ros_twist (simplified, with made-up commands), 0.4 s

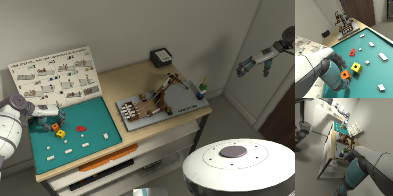R 805 -449 222, 0 1 -100, 9 100 1, 119, tips 21 -14 152, 30 130 154, 6 130 155. L 670 621 42, 0 0 -100, -53 85 0, 42, tips 21 -27 153, 34 -90 154, 9 -89 154. Base. Camera -36 240 1015, 66 -9 -75, -10 -99 4

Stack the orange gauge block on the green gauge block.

right_twist: {linear: {x: 0.000, y: 0.000, z: 0.000}, angular: {x: 0.00, y: 0.00, z: 0.00}}
right_gripper: {position: 0.119}
right_thumb: {thumb_x: 0.000, thumb_y: 0.000, thumb_z: 0.000}
right_index: {index_x: 0.000, index_y: 0.000, index_z: 0.000}
right_middle: {middle_x: 0.000, middle_y: 0.000, middle_z: 0.000}
left_twist: {linear: {x: 0.000, y: 0.001, z: -0.021}, angular: {x: 0.00, y: 0.00, z: 0.00}}
left_gripper: {position: 0.040}
left_thumb: {thumb_x: 0.000, thumb_y: -0.006, thumb_z: 0.000}
left_index: {index_x: 0.000, index_y: 0.003, index_z: 0.000}
left_middle: {middle_x: 0.000, middle_y: 0.003, middle_z: 0.000}
cmd_vel: {linear: {x: 0.000, y: 0.000}, angular: {z: 0.000}}
